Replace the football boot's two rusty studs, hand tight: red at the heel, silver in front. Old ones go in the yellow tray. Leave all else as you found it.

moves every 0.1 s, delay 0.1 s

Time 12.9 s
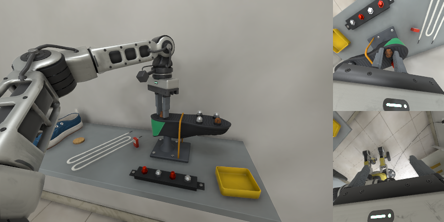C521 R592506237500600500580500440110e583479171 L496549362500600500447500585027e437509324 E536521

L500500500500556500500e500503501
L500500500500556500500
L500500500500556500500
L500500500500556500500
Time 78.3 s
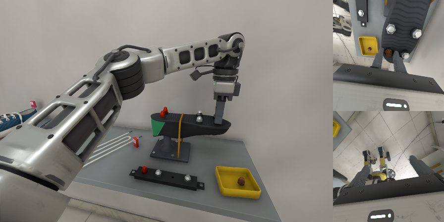C521 R592506237500600500580500440110e583479171 L541548351500600500539500592027e476509324 E536521

L500500500500556500500
L500500500500556500500
L500500500500556500500
L500500500500555500500
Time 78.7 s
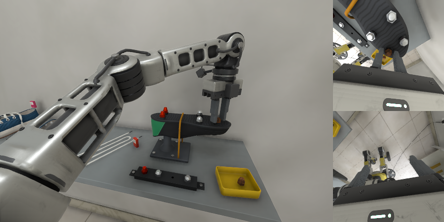C521 R592506237500600500580500440110e583479171 L541548351500600500595500532027e476511325 E536521

L500500500500551500500
L500501500500545500500e500499500
L500500500500527500500
L500499500500510500500
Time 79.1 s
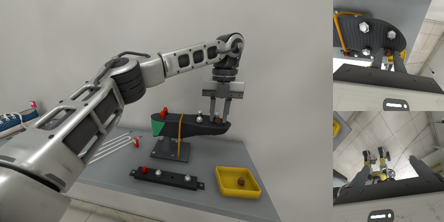C521 R592506237500600500580500440110e583479171 L541549351500600500593500463027e476512325 E536521

hold
L500501500500500500473
hold
L500500500
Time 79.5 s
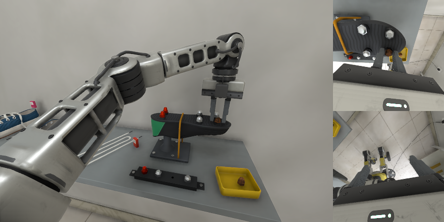C521 R592506237500600500580500440110e583480171 L541549351500600500592500460017e476512325 E536521

hold
L500500500500495500500
L500500500500476500500
L500500500500456500500
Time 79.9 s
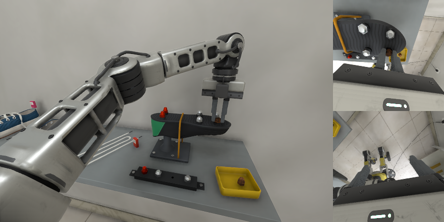C521 R592506237500600500580500440110e583480171 L541549351500600500594500467016e476512325 E536521

L500500500500447500500
L500500500500445500500
L500500500500444500500
L500500500500444500500
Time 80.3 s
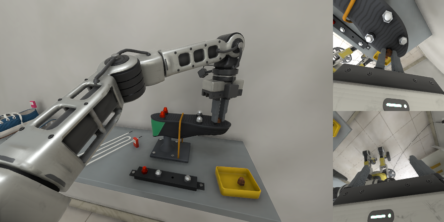C521 R592506237500600500580500440110e583479171 L541549351500600500590500543016e476511325 E536521

L500500500500444500500
L500500500500444500500
L500500500500444500500e499493497
L500500500500444500500
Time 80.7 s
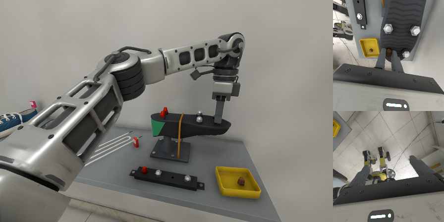C521 R592506237500600500580500440110e583480171 L541549351500600500529500596016e476510324 E536521

L500500500501444500500
L500500500501444500500
L500500500500445500500
L500500500500445500500
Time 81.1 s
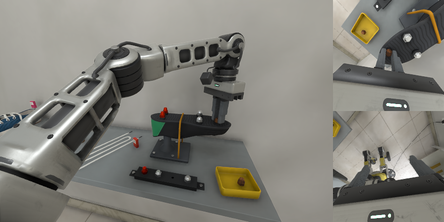C521 R592506237500600500580500440110e583480171 L541549351500600500448500586016e476507323 E536521

L500500500500444500500
L500500500500444500500e500492495
L500500500500444500500
L500500500500444500500
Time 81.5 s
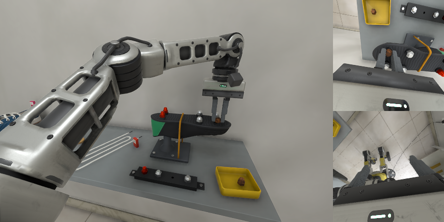C521 R592506236500600500580500440110e583479171 L541548351500600500402500520016e476505322 E536521

L500500500500444500500
L500500500500444501500
L500500500500444501500
L500500500500444500500
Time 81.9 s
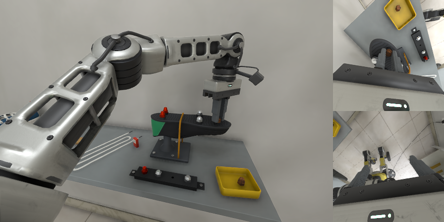C521 R592506237500600500580500440110e583479171 L541548351500600500420500440016e477503320 E536521

L500500500500444500500
L500500500500445500500e502492494
L500500500500449500500
L500500500500457500511
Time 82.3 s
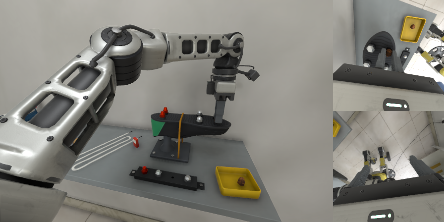C521 R592506237500600500580500440110e583479171 L541548351500600500489500401016e477500318 E536521

L500500500500474500500
hold
hold
L500500500500500500500
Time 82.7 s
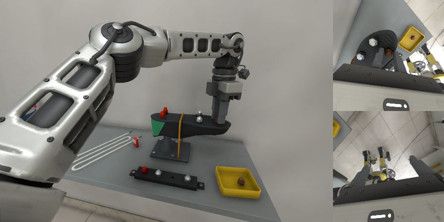C521 R592506237500600500580500440110e583479171 L541548351500600500521500402027e477499317 E536521

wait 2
L500500500500523500500
L500500500500546500500
L500500500500555500500
L500500500500556500500
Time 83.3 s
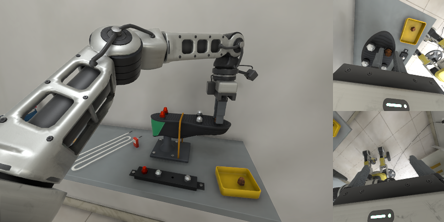C521 R592506237500600500580500440110e583479171 L541548351500600500478500403027e477500318 E536521

L500500500500556500500
L500500500500556501500
L500500501500556500500e500503502
L500500500500555500500
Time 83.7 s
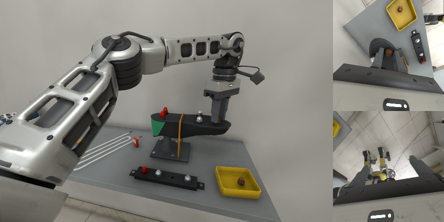C521 R592506237500600500580500440110e583479171 L541548351500600500413500451027e477503320 E536521

L500500500500555500500
L500501500500556500500
L500500500500556500500
L500500500500556500500
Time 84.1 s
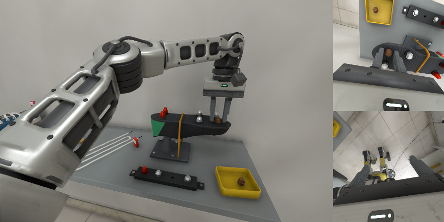C521 R592506237500600500580500440110e583480171 L541549351500600500405500532027e476505321 E536521

L500500500500556500500
L500500500500556500500
L500500500500556500500
L500500500500555500500
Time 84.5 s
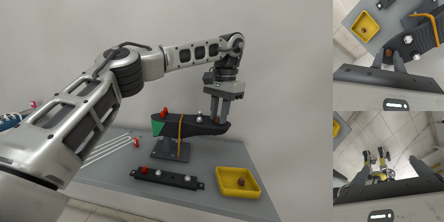C521 R592506237500600500580500440110e583480171 L541548351500600500460500592027e476508323 E536521

L500500500500555500500e499502501
L500500500500556500500
L500500500500556500500
L500500500500556500500
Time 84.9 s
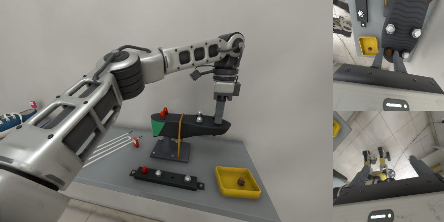C521 R592506237500600500580500440110e583480171 L541548351500600500541500591027e476509324 E536521

L500500500500556500500
L500500500500556500500
L500500500500556500500
L500500500500555500500
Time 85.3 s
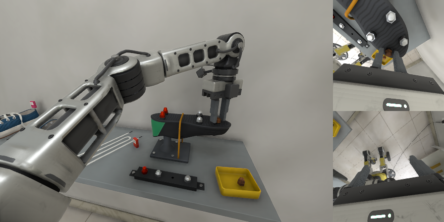C521 R592506237500600500580500440110e583480171 L541548351500600500595500531027e476511325 E536521

L500501500500552500500e501500500
L500500500500546501500
L500499500500529500500
hold
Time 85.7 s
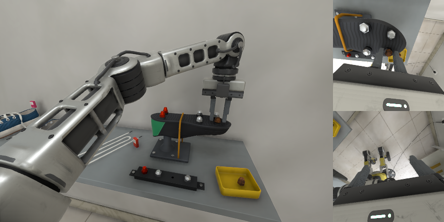C521 R592506236500600500580500440110e583480171 L541548351500600500592500461027e476512325 E536521

hold
L500500500500500500473
hold
hold
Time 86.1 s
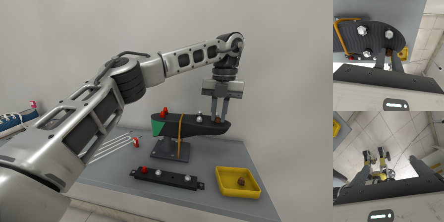C521 R592506237500600500580500440110e583479171 L541548351500600500590499457016e476512325 E536521

L500500500
L500500500500497500500
L500500500500484500500
L500500500500469500500
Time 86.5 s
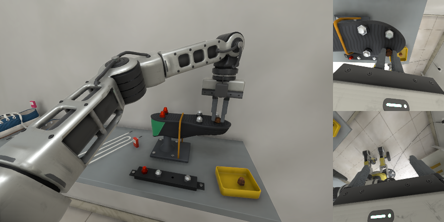C521 R592506237500600500580500440110e583479171 L541548351500600500592500462016e476512325 E536521

L500500500500456500500
L500500500500448500500
L500500500500445500500
L500500500500445500500
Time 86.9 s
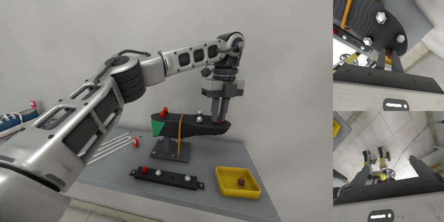C521 R592506237500600500580500440110e583479171 L541548351500600500596500528016e476511325 E536521

L500500500500444500500
L500500500500444500500e499493497
L500500500500444500500
L500500500500444500500
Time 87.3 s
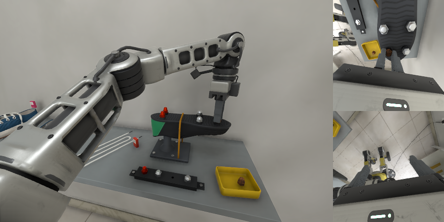C521 R592506237500600500580500440110e583480171 L541548351500600500544500590016e476510324 E536521

L500500500500444500500
L500500500500444500500
L500500500500444500500
L500499500500444500500
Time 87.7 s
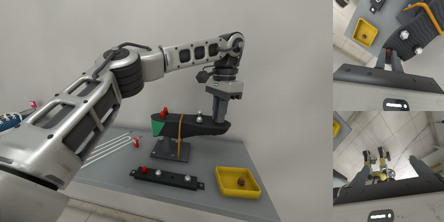C521 R592506237500600500580500440110e583479171 L541548351500600500463500593016e476508323 E536521

L500499500500445500500e500492496
L500499500500445500500
L500498500501444500500
L500498500500446500500
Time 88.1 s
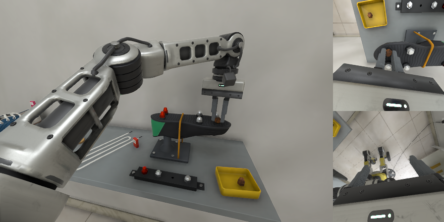C521 R592506237500600500580500440110e583480171 L541548351500600500407500536016e476506322 E536521

L500497500500457500500
L500499500500470500500
L500500500500484500500
hold
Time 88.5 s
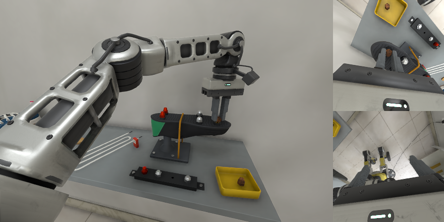C521 R592506237500600500580500440110e583480171 L541548351500600500402500480016e476504321 E536521

hold
L500497500
L500493500500501500500
L500489499500505500500
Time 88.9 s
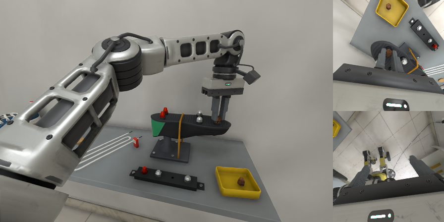C521 R592506237500600500580500440110e583480171 L541547351500600500402500478016e477504321 E536521

L500487497500511500500
L502487491500519500500
L504488483500527500500
L505495475500532500500
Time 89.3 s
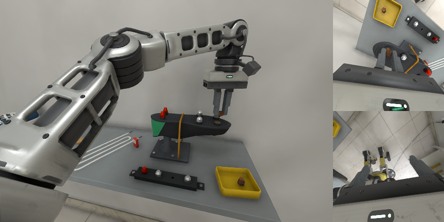C521 R592506237500600500580500440110e583480171 L542541348500600500400500499016e477502319 E536521

L505503470500535500500
L506508469500537500500e494498500
L506512470500538500500
L505518474500538500500
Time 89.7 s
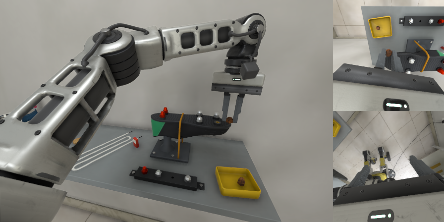C521 R592506237500600500580500440110e583479171 L544543335500600500414500551016e475501319 E536521

L504523479499538500500
L503527484499538500500
L503530488500538500500
L502532492500536500500
